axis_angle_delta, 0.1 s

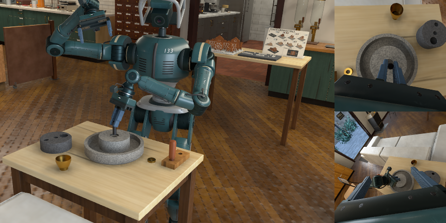R 403 -180 465, 69 45 -56, 35 -89 -28, 110. L 489 -62 129, 37 -23 -90, -55 -84 -1, 15. Base. Camera 1740 467 676, -91 -22 -34, -26 97 5

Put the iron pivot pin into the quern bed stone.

right position: 0.0 0.0 0.0
left position: -0.1 0.0 -0.6; gripper: 0.0
base: 0.0 0.0 0.0
